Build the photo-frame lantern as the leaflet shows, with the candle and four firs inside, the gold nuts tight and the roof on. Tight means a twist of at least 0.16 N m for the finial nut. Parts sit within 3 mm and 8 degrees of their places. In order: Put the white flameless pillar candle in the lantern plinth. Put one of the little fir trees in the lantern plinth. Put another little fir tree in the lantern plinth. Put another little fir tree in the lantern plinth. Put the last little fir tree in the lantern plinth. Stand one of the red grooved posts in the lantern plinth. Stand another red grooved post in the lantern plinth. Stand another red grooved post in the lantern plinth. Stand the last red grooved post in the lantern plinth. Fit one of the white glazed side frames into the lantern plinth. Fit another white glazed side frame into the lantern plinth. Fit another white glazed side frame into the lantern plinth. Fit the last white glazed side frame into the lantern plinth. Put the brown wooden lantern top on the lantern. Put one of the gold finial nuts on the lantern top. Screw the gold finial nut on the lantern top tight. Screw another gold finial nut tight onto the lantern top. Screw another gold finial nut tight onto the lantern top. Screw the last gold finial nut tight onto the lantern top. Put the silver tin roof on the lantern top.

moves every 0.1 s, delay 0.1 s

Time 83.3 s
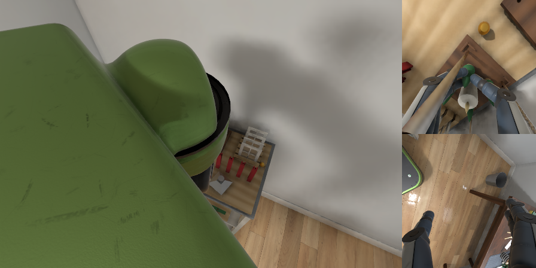C554 R603721188542591502590458503126t500425646i512574647m488574647e509654184 L510725414502600492482508598005t500510645i512489646m488486646e497652318 E568555

L499507499
hold
hold
hold
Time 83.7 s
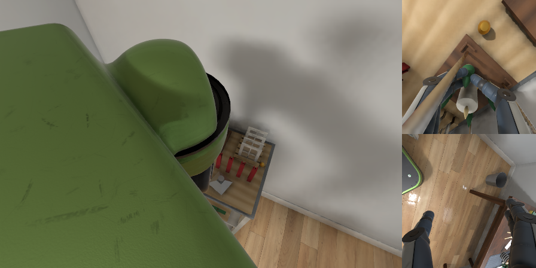C554 R603721188542591502590458503126t500425646i512574647m488574647e509654184 L510727415502600492482508598005t500511645i512490646m488487646e497651319 E568555

hold
Lt500494498i500503499m500508497
Lt500498499i500501500m500503499
Lt500501500i500499500m500499500
Lt500502500i500498500m500498500
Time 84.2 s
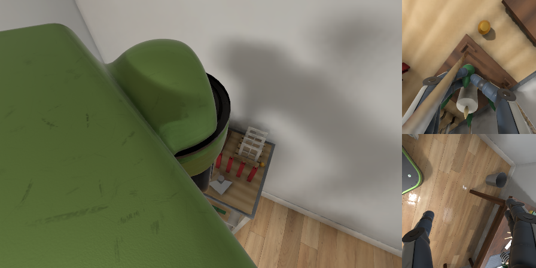C554 R603721188542591502590458503126t500425646i512574647m488574647e509654185 L510727415502600492482508598006t500511645i512489646m488486646e497651319 E568555

Lt500504500i500497500m500497500
Lt500504500i500496500m500496500
Lt500510500i500491500m500492500
Lt500508500i500493500m500494500
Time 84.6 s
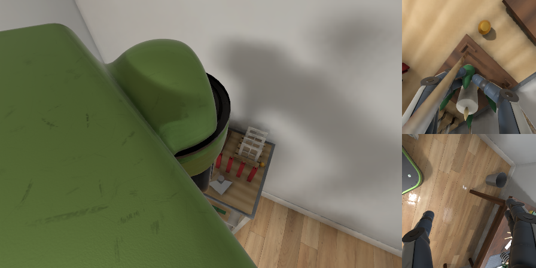C554 R603721188542591502590458503126t500425646i512574647m488574647e509654184 L510727414502600492482508598014t500515645i512486646m488482646e497651319 E568555

Lm500498500
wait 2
Li500499501
L499497499
L499488498
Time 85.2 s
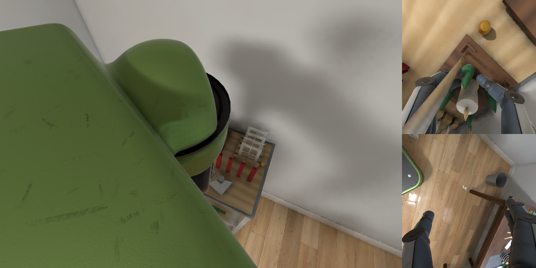C554 R603721188542591502590458503126t500425646i512574647m488574647e509654184 L510727414502600492482508598026t500522645i512479646m488479646e497651319 E568555

L500476498t500500501
L500462498500501499500
L501452497500502499500t500501501i500499500m500499501
L504443491500504498500t500501500
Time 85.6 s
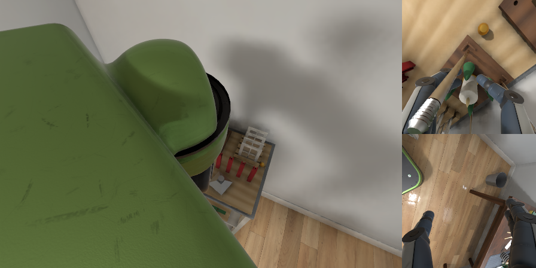C554 R603721188542591502590458503126t500425646i512574647m488574647e509654184 L510720414502600492483508598026t500522646i512479647m488479646e497652317 E568555

L509438483500507497500
L517438474500509496500m500499500
L523442466500510495500t500501500i500499500
L530451459500511495500
